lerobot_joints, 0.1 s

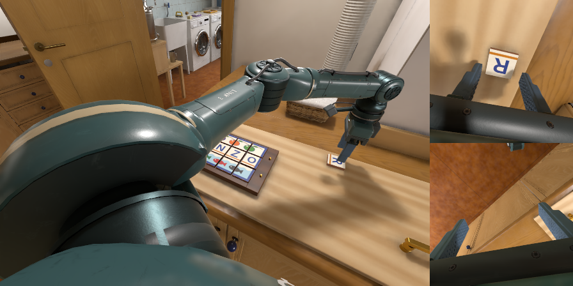R joints 137 69 -95 121 -54 113 -121, 291 -287 1223, 0 0 -100, 0 100 0, 110. L joints 89 24 -96 47 94 -85 -34, 622 240 968, -1 -1 -100, 84 54 -1, 59. Torso joints 434. Base. Head 60 41. Camera 72 73 1370, 38 65 -66, 86 -50 0
{"right_j1.pos": 136.9, "right_j2.pos": 69.1, "right_j3.pos": -94.9, "right_j4.pos": 121.4, "right_j5.pos": -53.5, "right_j6.pos": 113.3, "right_j7.pos": -120.7, "right_grip.pos": 100, "left_j1.pos": 89.1, "left_j2.pos": 24.4, "left_j3.pos": -95.9, "left_j4.pos": 47.3, "left_j5.pos": 94.2, "left_j6.pos": -84.9, "left_j7.pos": -34.4, "left_grip.pos": 54, "t1.pos": 433.7, "forward.pos": 0.0, "left.pos": 0.0, "turn_left.pos": 0.0, "pan.pos": 59.8, "tilt.pos": 41.2}

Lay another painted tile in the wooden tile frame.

{"right_j1.pos": 136.9, "right_j2.pos": 69.1, "right_j3.pos": -94.9, "right_j4.pos": 121.4, "right_j5.pos": -53.5, "right_j6.pos": 113.3, "right_j7.pos": -120.7, "right_grip.pos": 100, "left_j1.pos": 88.4, "left_j2.pos": 24.5, "left_j3.pos": -95.8, "left_j4.pos": 47.4, "left_j5.pos": 93.9, "left_j6.pos": -84.3, "left_j7.pos": -34.6, "left_grip.pos": 54, "t1.pos": 433.6, "forward.pos": 0.0, "left.pos": 0.0, "turn_left.pos": 0.0, "pan.pos": 59.6, "tilt.pos": 41.2}
